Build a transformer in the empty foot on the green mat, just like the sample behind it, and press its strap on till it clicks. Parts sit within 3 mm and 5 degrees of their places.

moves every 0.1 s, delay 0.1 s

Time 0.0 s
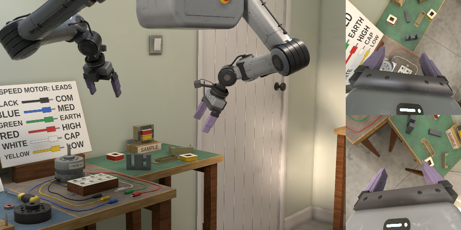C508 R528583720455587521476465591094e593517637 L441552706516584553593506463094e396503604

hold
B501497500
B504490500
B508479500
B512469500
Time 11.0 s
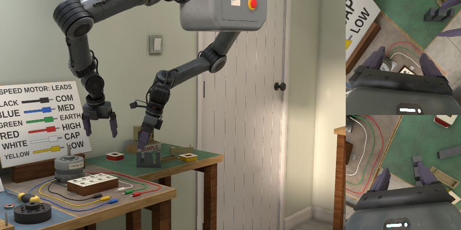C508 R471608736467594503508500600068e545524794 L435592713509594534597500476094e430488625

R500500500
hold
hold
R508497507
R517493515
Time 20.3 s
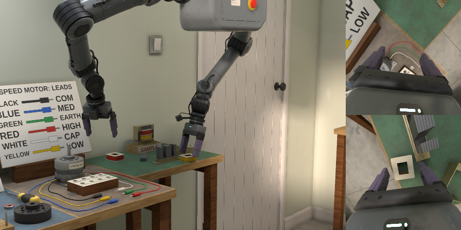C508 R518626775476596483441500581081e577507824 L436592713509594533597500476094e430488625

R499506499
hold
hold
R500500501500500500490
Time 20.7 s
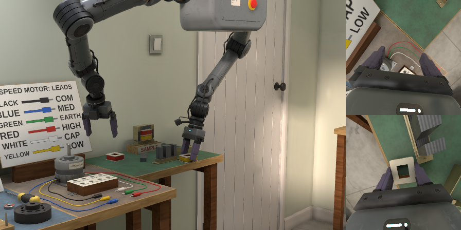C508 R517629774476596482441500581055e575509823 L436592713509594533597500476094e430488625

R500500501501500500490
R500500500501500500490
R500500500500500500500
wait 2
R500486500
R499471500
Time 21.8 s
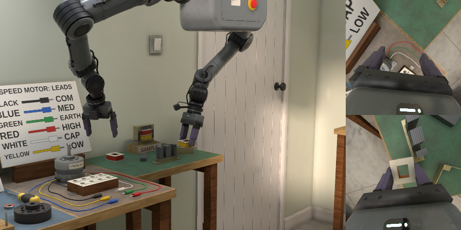C508 R515611774477596483440500580055e578502828 L436592713509594533597500476094e430488625

R460471497499491500500 L499500500
R458479497500491500500e461491499
R465496497500493500500e465498494
R475512497500494501500e475505491
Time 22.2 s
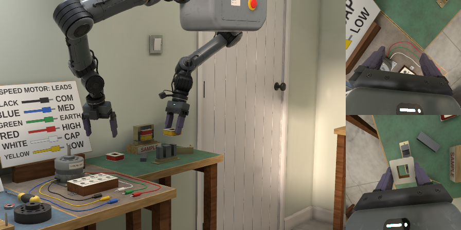C508 R498600773479596479431500572055e566497830 L435592713508594533597500476094e430488625

R488520499
R497519500
R500512501
hold
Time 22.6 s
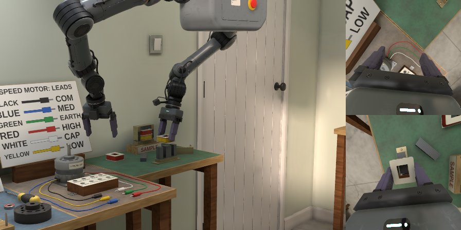C508 R494609772479595479428500569055e558500826 L436592713509594533597500476094e430488625

hold
hold
hold
R500504500
R501508500
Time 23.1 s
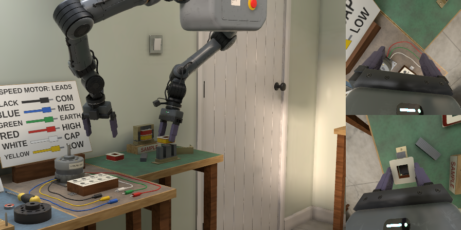C508 R494609772479595479428499569055e558501826 L436592713509594533597500476094e430488625

R501509499
R500509500
R500513501
R500518501
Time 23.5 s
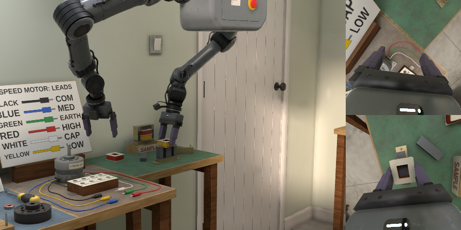C508 R494613772479595479428500569055e558503824 L436592713509594533597500476094e430488625

R500520501
R500519500500500500500
R500515501
R500509500
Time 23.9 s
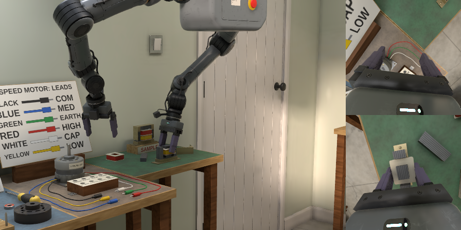C508 R494622772479595479428500569055e556507820 L436592713509594533597500476094e430488625

R500504500
hold
hold
R500501501500500500517
hold
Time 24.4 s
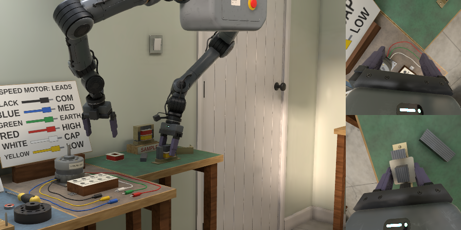C508 R494624772479595479428500569055e556508819 L435592713509594533597500476094e430488625

hold
hold
hold
hold
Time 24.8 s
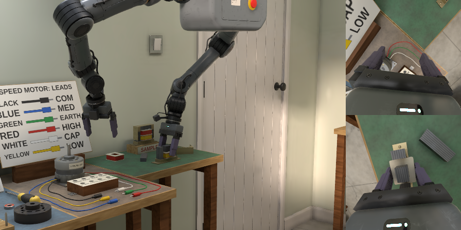C508 R494624772480596479428500569065e556508819 L436592713509594533597500476094e430488625

R500500499
hold
hold
hold
R503485504 L501504511500494500486
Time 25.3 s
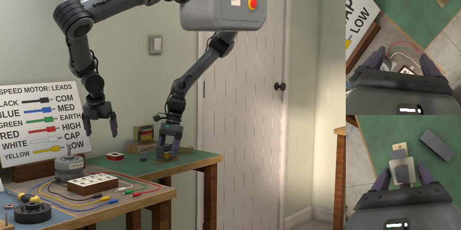C508 R494625772479595479428500569072e556508819 L436592713509594533597500476094e430488625

R507469508 L503507523500488500500
R511462514500504500500 L506510534501485500500
R513464514500509500460 L505511536501483501500
R513475513500513500460 L504512536500482501500
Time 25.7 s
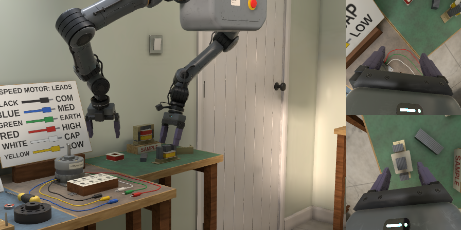C508 R497612776478595480431500572072e561502825 L437596724502594534600500494086e430495631

R512487514500517500460 L504512537500481500500
R512493513500519501500 L505512537500481500500
R511495513500519501500 L505512536500482501500
R512496513500518500500 L505511537500482501500
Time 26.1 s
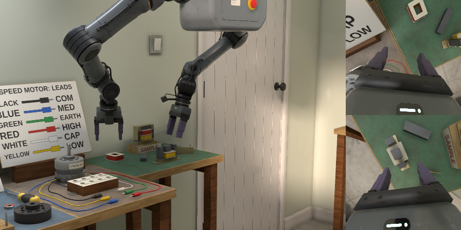C508 R503606782473595486452499588064e572498830 L439601740493594534597500522080e432507643

R511496514500518500469 L504511537500482501500
R511495514500519501500 L504511536501482500500
R512495513500519501500 L505512536501481500500
R512496513500518500500 L505512535500481501500
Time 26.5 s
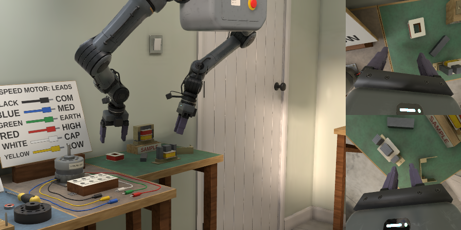C508 R508603789470595494478499598031e581498831 L440606756483594531588500548080e438517658

R511496514500518500500 L505511536500482501500
R511495514501519501500 L505511536500482501500
R512495513500519501500 L504513534500483500500
R513496514500518500500 L501518525500489500500
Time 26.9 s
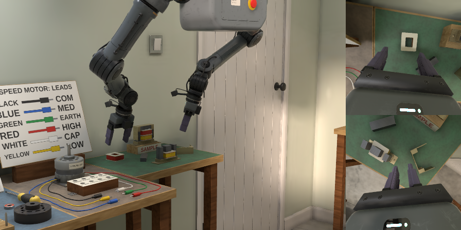C508 R513601794469595503507499600026e589497831 L442612772475594524571500571080e446525676

R511496514500518500500 L496520515501494501500
R511496512500519501500 L496513506
R512495513501519501500 L499504501500500500500
R513495513501518500500
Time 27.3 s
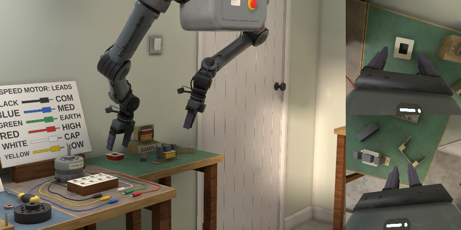C508 R518599801470595512535499594026e596495831 L441618778472593523564501577080e451526686

R512496514500518500500
R512496513500518501500
R513495513500519500500
R514495513500519500500
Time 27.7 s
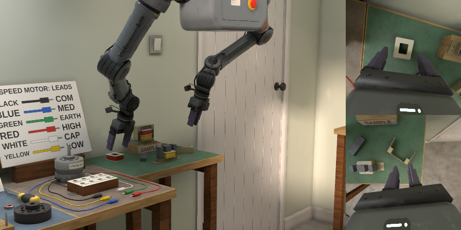C508 R523597807474594520559499580026e601494830 L441618778473594523565500576080e451526686

R512495514500518500500e505496501
R513496513500518500500e504496501
R513495513501519501500
R513496513501519500500
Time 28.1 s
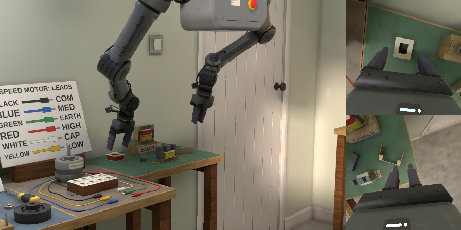C508 R529595813480594527580500560026e603493830 L441618778473594523565500576080e451526686

R514496513500518500500
R513495513500518500500
R513495513500518500500 L500500500
R511497511500516500500
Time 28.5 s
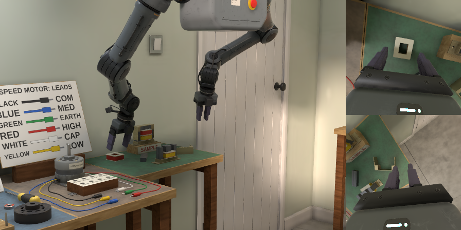C508 R535593818488594532593500536026e606492830 L441618778473594523565500576080e451526686

R509498508500512500500
R505498504500507500500
hold
hold
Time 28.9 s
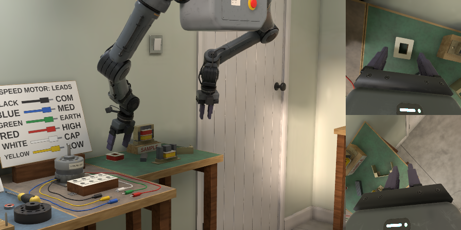C508 R538592821493594533598500521026e606492829 L441618778473594523565500576080e451526686

hold
L498509502
L495518504
L494521505
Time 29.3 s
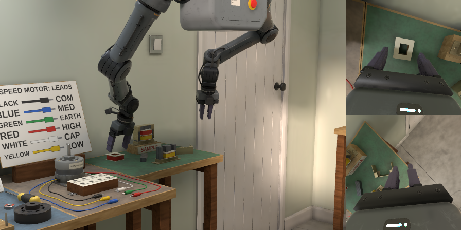C508 R538592821493594533598500521026e606492829 L441621778473594523565500576080e452526687

L494519505500500500466
L495515503
L497511502
L498506501
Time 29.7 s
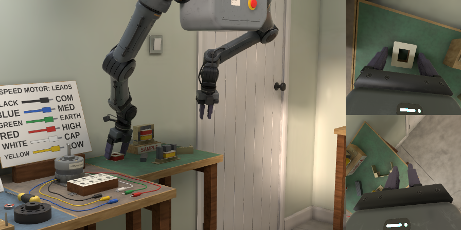C508 R538592821493594533598500521026e606492829 L438628780473594522565500576075e455525694

hold
L499500500
L499500500501500501490
L499500500501500501490
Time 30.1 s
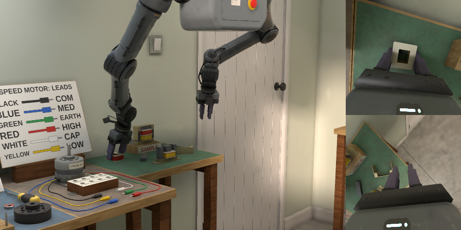C508 R538592821493594533598500521026e606492829 L438629780473594523565500576056e456525695

L499500500500500500500
hold
hold
hold
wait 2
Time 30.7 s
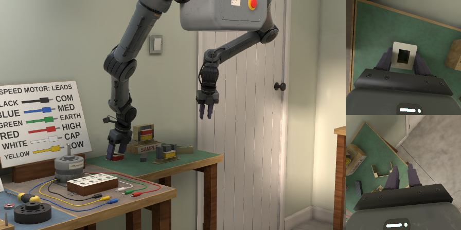C508 R538592821493594533598500521026e606492829 L438629780473594523565500576056e456525695

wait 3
L499501500
hold
hold
L502486499500502500500
L506474499500506500500
L514475500501512500500
L521482500500517500500
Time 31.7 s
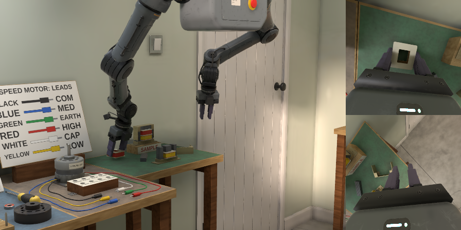C508 R538592821493594533598500521026e606492829 L439624780474594524568500573056e452525691

L525486498500519500500
L523488498500519500500
L522489498500520500500
L524489499500520500500
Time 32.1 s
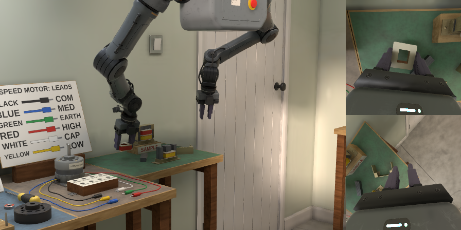C508 R538592821493594533598500521026e606492829 L449618779481593530585500553056e448523686

L524489498500519500500
L524489498500519500500e495498495
L522489497500519500500
L523489497500519499500
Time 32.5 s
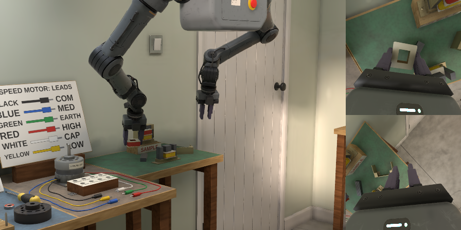C508 R538592821493594533598500521026e606492829 L459613778490593534597501525056e444521684

L523489498500519499500
L524489497500519500500
L524489497500519500500
L523489496500519500500
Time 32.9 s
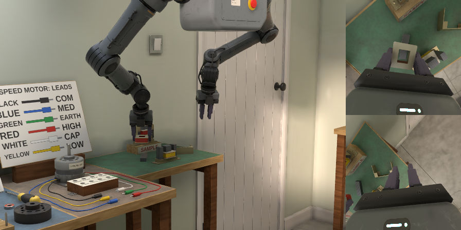C508 R538592821493594533598500521026e606492829 L470608777501593536600500496056e442519684

L523489497500520500500
L523489497500519500500
L524489497499519500500
L523489496499519500500
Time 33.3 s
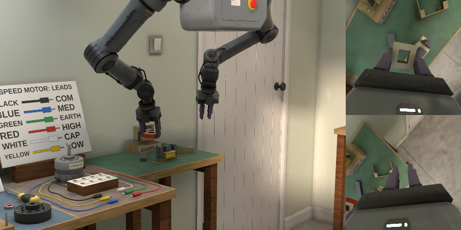C508 R538592821493594533598500521026e606492829 L480604776511593534594501467056e440517686

L523489496500519499500
L522492496500519500500
L520502496500517500500
L516512498500513500500
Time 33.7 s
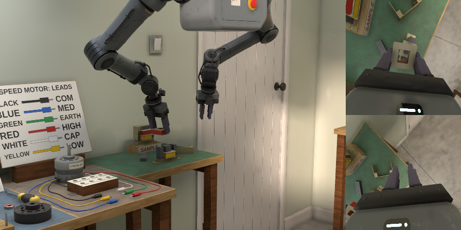C508 R538592821493594533598500521026e606492829 L490600774520594528581500441056e440515691

L509520498500507500500
L503522500
L499515500
L499504500500500500500
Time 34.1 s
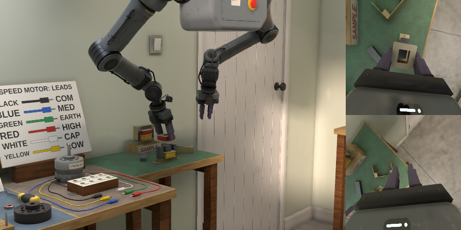C508 R538592821493594533598500521026e606493829 L495608773524594525572500431056e443517694

hold
hold
hold
hold
L501504500
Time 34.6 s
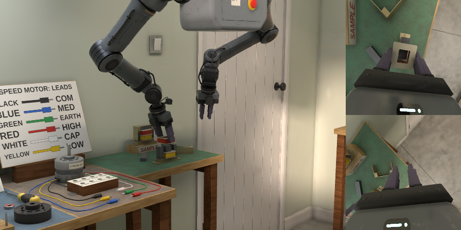C508 R538592821493594533598500521026e606492829 L495609773524594525572500431056e443517694

L501509500
L501510499
L500508500
L499511500
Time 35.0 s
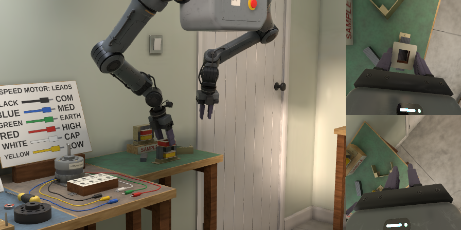C508 R538592821493594533598500521026e606492829 L495613773524594525572500431056e445518695

L500514500
L500512500
L500507500
L499503500
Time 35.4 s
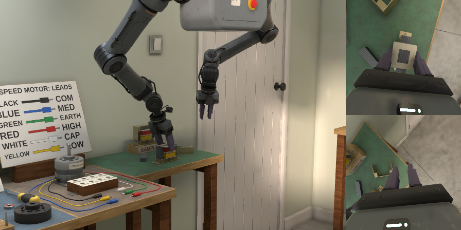C508 R538592821493594533598500521026e606492829 L495618773524594525572500431056e447519696

hold
L500500500500500500500
hold
L500501500500500500517
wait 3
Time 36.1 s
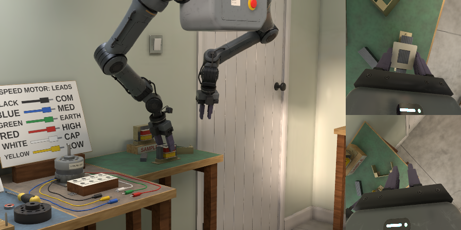C508 R538592821493594533598500521026e606492829 L495619773524594526572500431056e447519696

hold
hold
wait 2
L496486496
L492474493500499500500e485493486
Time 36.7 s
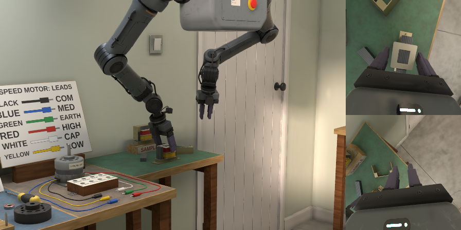C508 R538592821493594533598500521026e606492829 L495619773524594526572500431073e447520696

L484473495500493500500
L481480499500487500477
L481489503500484500500
L482495505500482500500
